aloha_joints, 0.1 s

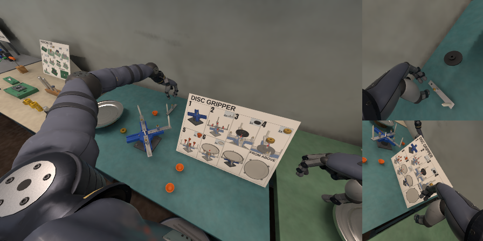R joints 47 66 -24 139 86 -83 18, 380 -199 246, 0 0 -100, 70 71 0, 46, tips 15 16 124, 24 77 126, 6 77 125, -10 40 66, -22 39 59. L joints 90 55 -104 61 109 -42 -19, 674 429 113, 0 0 -100, -95 32 0, 24, tips 15 -27 124, 24 -66 126, 7 -66 125, -10 -41 66, -21 -39 60. Torso joints 722. Base. Head 30 46. Camera 120 40 584, 60 35 -72, 50 -87 0
[1.579, 0.962, -1.818, 1.066, 1.899, -0.738, -0.340, 0.25, 0.015, -0.027, 0.124, 0.024, -0.066, 0.126, 0.007, -0.066, 0.125, -0.010, -0.041, 0.066, -0.021, -0.039, 0.060, 0.825, 1.152, -0.426, 2.427, 1.504, -1.455, 0.313, 0.48, 0.015, 0.016, 0.124, 0.024, 0.077, 0.126, 0.006, 0.077, 0.125, -0.010, 0.040, 0.066, -0.022, 0.039, 0.059, 0.722, 0.000, 0.000, 0.000, 0.523, 0.803]

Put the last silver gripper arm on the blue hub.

[1.535, 0.957, -1.807, 1.055, 1.904, -0.708, -0.357, 0.25, 0.015, -0.028, 0.124, 0.024, -0.066, 0.126, 0.007, -0.066, 0.125, -0.010, -0.041, 0.066, -0.021, -0.039, 0.060, 0.826, 1.151, -0.427, 2.427, 1.504, -1.456, 0.313, 0.47, 0.015, 0.017, 0.124, 0.024, 0.077, 0.126, 0.006, 0.077, 0.125, -0.010, 0.040, 0.066, -0.021, 0.039, 0.059, 0.722, 0.000, 0.000, 0.001, 0.521, 0.802]
